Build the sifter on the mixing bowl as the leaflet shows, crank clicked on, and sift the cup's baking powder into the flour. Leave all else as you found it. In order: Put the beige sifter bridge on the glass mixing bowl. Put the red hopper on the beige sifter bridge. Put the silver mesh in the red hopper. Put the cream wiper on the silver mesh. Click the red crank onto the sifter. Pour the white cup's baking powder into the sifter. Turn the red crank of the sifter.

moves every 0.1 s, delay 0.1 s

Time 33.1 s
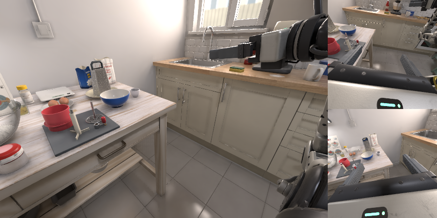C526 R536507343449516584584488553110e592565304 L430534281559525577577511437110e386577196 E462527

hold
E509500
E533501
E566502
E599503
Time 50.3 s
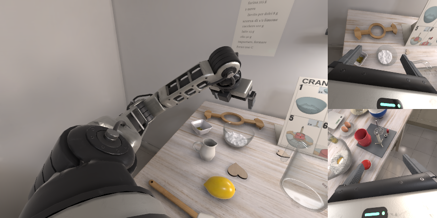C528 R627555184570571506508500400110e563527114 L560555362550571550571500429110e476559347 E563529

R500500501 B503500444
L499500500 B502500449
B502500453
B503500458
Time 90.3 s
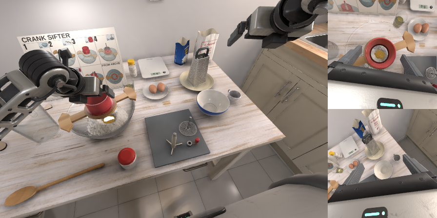C549 R559546350508571570599500489110e616517274 L435585335497585553600501505110e390564256 E484550

L536488493500510499500
L546494493501513499500
L552498492501515500500
L555500492501516500460
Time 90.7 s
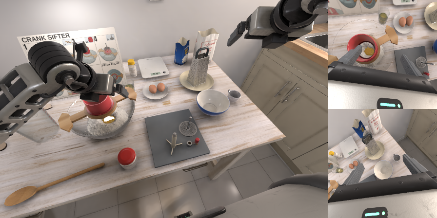C549 R559546350508571570599500489110e616517274 L451580332506584554599500489110e394564262 E484550

L555502493501516499460
L554505493501515499460
L552509493501515499463
L551514492501515499500
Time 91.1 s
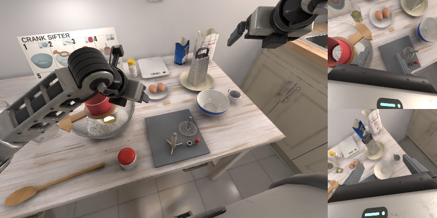C549 R559546350508571570599500489110e616517274 L475582329519583552594500466054e405565269 E484550

L550519492501514499500
L549521492501514499500
L549522492501514499500
L548522492501514499500
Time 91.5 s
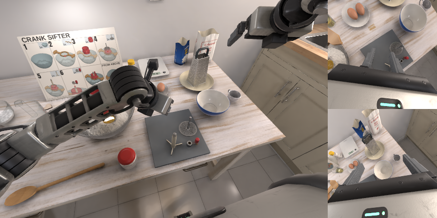C549 R559546350508571570599500489110e616517274 L497590325530582548585500447040e416569273 E484550

L544520493502513499500
L537517494501511499500
L526513496501508499500
L516508497501505499500
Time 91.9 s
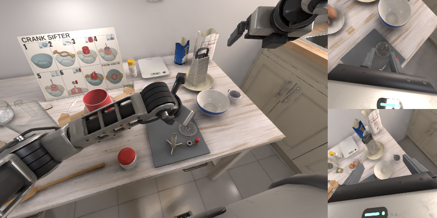C549 R559546350508571570599500489110e616517274 L514598322539582543574500432040e426572275 E484550

L507503499
L502500500
hold
L500500500
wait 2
L502504503
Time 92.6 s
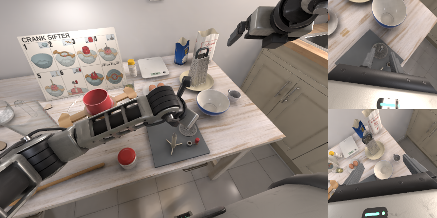C549 R559546350508571570599500489110e616517274 L517600322541581542572500430040e429572275 E484550

L505508506
L508513509499500500500
L509517510
L508518509
